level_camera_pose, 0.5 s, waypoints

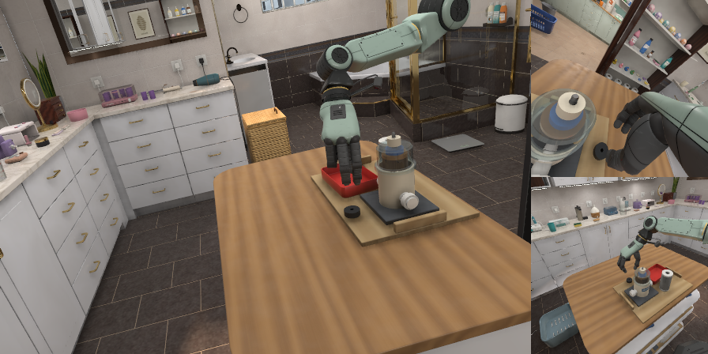R 134 364 800, -1 100 0, -19 0 -98, 43, tips 20 26 148, 31 87 150, 8 88 149, -13 49 79. Camera 1271, -7 39 92, 98 18 0
R534591450499600500481500402043t500500500i500500500m500500500r500500500

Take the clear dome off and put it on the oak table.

R547568452500600500481500402043t500499500
